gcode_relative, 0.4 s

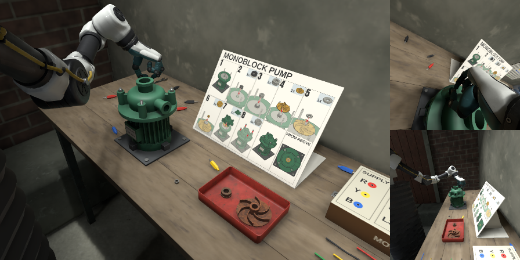R 569 -391 196, -8 1 -100, 28 -96 -4, 2, tips 19 34 106, 18 58 108, 7 45 63, -10 43 56, -22 41 51. Base. Camera -315 -439 592, 82 -9 -57, -12 -99 -1

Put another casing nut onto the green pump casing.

G91 G1 X1.2 Y-0.9 Z-0.4 A3.2 B-2.0 C45.8 S10.8
M100 (thumb) 0.4 -8.1 2.1
M100 (index) -1.5 8.5 1.6
